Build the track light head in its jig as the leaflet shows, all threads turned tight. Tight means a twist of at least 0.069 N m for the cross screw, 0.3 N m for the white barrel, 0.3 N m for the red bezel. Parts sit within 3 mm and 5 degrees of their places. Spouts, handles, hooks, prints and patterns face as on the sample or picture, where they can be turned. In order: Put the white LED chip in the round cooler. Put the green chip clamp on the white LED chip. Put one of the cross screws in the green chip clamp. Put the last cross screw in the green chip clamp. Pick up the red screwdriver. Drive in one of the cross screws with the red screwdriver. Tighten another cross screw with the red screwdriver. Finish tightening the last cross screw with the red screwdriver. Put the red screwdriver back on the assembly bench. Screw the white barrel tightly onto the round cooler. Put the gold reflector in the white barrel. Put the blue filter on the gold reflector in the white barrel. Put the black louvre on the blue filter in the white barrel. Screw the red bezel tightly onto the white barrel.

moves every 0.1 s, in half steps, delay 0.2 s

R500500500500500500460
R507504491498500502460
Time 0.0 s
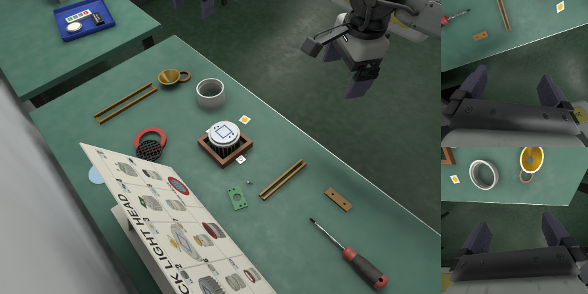C555 R475620451498600497420500560094e486589532 L555610365495600503479496598094e628582325

R517508476495502505460
R531520456491502507500
R541534440489502509500
R550548429489502509460
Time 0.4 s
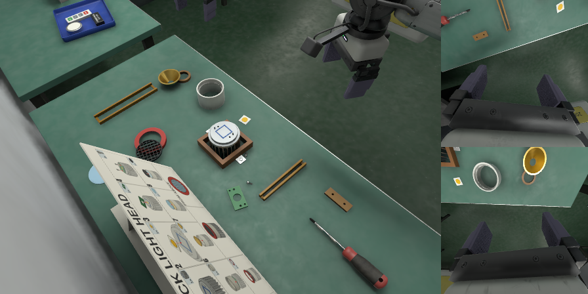C555 R476621449497600495421500561094e485590531 L555610365495600503479496598094e628582325

R555556425489500509460
R557560424489500507466e486516439
R557562424489502507500e488516435
R555562427489502507500e491520427
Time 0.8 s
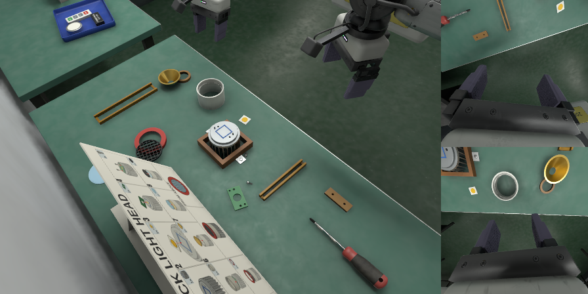C555 R486630436490599488421499562060e483592522 L555610365495600503479496598094e628582325

R553564427489502509500
R551566427489502509500
R552570429491502507500
R550570433489500507500
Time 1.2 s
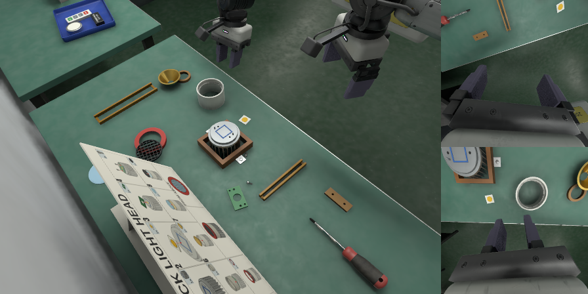C555 R499645418483596480422499563035e481597507 L555610365495600503479496598094e628582325

R545570440489500509500
R534560451489502509500
R524546465489502507500
R512528480493502505500
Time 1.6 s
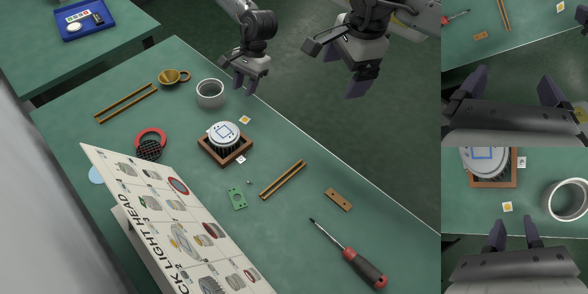C555 R508657406478594474423500563035e482605491 L555610365495600503479496598094e628582325

R505514493496500502500
hold
hold
R498500500
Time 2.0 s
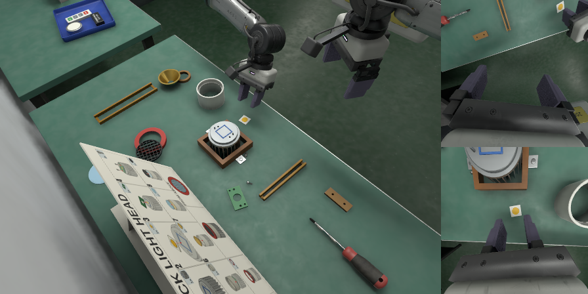C555 R511664402474592469423500564035e483610486 L556610365495600503479496598094e628582325

R493512493
R486528486
R479546478
R475552475
R479546478
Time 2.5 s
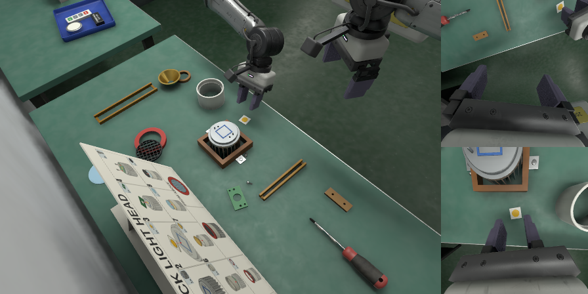C555 R510667400474592469423500564035e483612485 L555610365495600503479496598094e628582325

R486534486
R493526493
R498522496
hold
